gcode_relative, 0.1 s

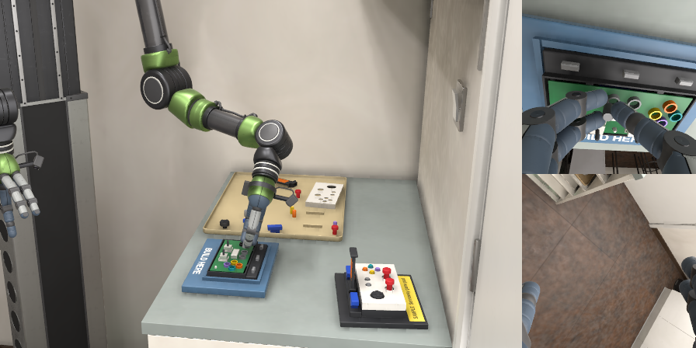R 311 -221 1003, 58 0 -82, 82 0 58, 126, tips 0 -75 146, 12 74 147, -12 74 147. L 502 225 899, -11 -22 -97, 72 -69 7, 3, tips 0 10 146, 12 -10 146, -12 -10 147. Base. Camera 1600 -653 1534, -73 61 -32, 64 77 0

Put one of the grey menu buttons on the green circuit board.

T2 G91 G1 X-0.2 Y-0.4 Z0.0 A-0.1 B0.0 C-0.1 S0.0
